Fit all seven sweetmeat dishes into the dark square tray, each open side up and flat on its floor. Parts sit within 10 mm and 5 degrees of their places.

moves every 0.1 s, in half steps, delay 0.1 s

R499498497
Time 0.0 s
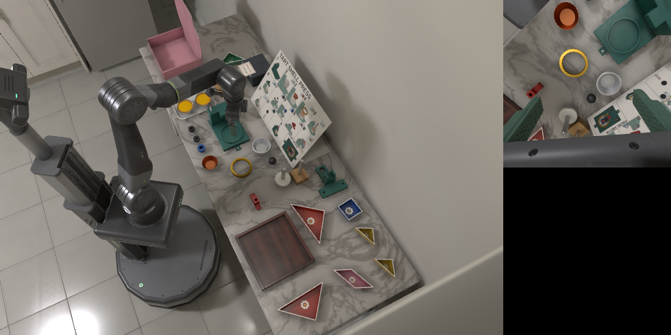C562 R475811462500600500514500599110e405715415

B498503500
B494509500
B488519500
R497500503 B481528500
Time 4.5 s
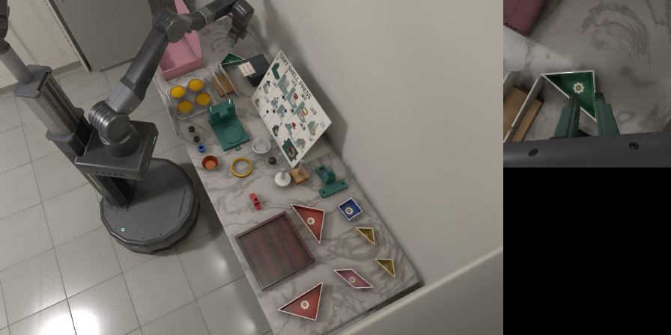C562 R465859607474596513549501587018e412768543

R501566509
R501548504
R500522500
R498506499
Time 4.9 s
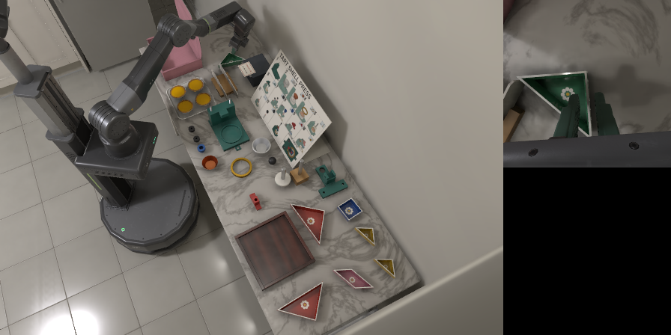C562 R466873609474596514549501587018e415778547

hold
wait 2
R499496497
R497494495
hold
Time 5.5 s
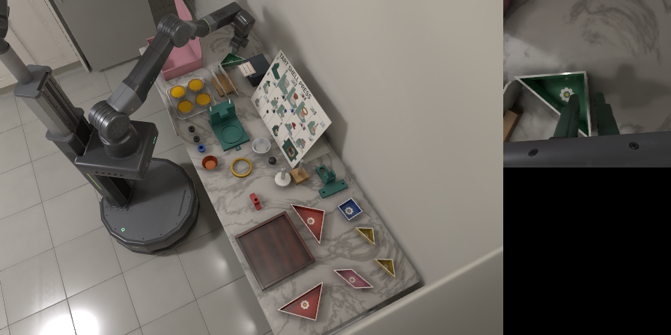C562 R466873609474596514549501587018e415778547

hold
hold
R495510503
R492520504
R493526502
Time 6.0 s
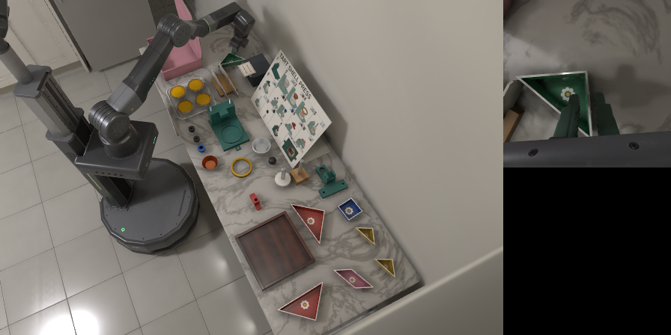C562 R465874609474596514549501587018e414779547

R494524498
R496518499
R498510499
hold
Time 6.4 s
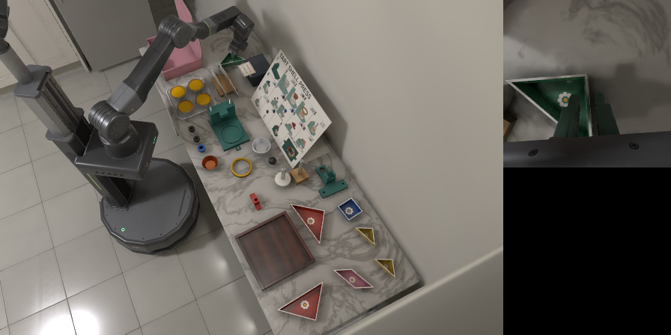C562 R465879609474596514549501587018e415781548

hold
R498498499501502498482
hold
hold
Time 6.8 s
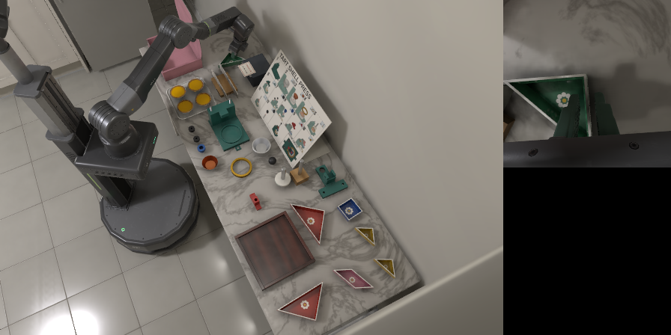C562 R465879609475596515550500587018e415781548

hold
hold
R497498497
R497496497
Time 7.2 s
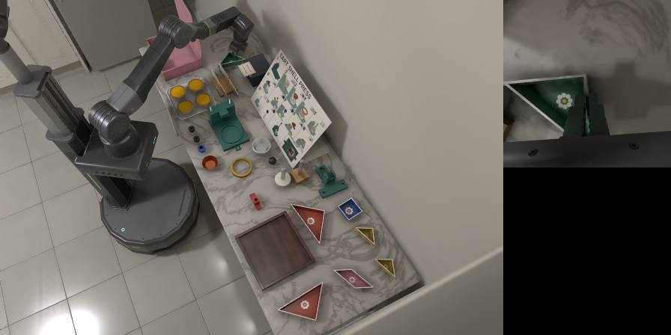C562 R465879609475596514550500586004e415781548

R499490504
R499482510
R497460510
R497436501502500501500
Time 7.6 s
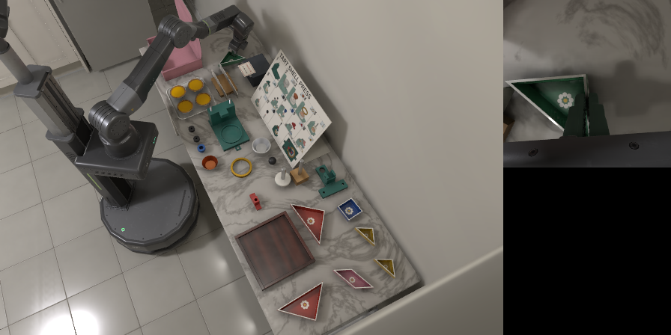C562 R465877611475596514550500587004e414781548

R499412489505504504500
R503400478509512505500
R504402468515520507500
R505416459520524509500
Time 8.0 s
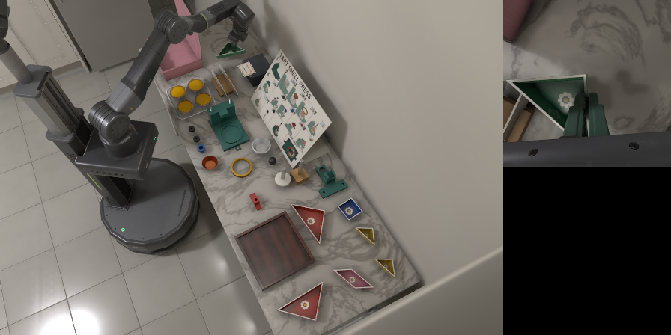C562 R465856607474594523557496582004e412765540

R505434458522528509500
R507444458522530509500
R505454458520530509500
R505460458518530508500
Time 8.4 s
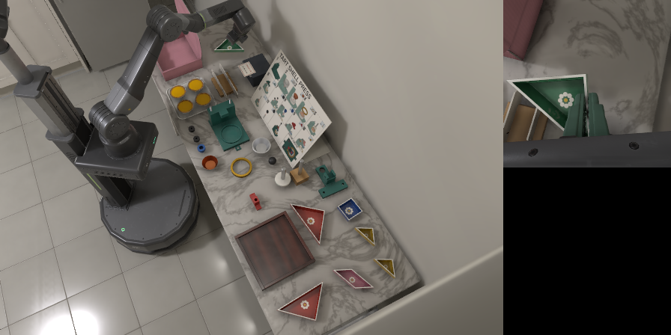C562 R467844598475586544574488566004e411751527

R503466459518532510500
R503468457518532510500
R503470457518532510500
R503472457516532509500
